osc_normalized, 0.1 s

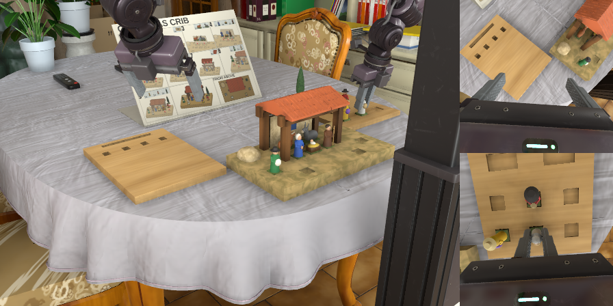R 332 -317 814, 26 0 -97, -1 -100 0, 18. L 278 316 991, 30 -44 -85, -83 -56 0, 110. Base. Camera -487 718 1252, 74 -52 -42, -58 -81 -2

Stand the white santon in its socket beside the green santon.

[-0.017, 0.011, 0.071, 0.000, 0.000, 0.000, 1.00, 0.000, 0.000, 0.000, 0.000, 0.000, 0.000, -1.00, 0.000, 0.000, 0.000]
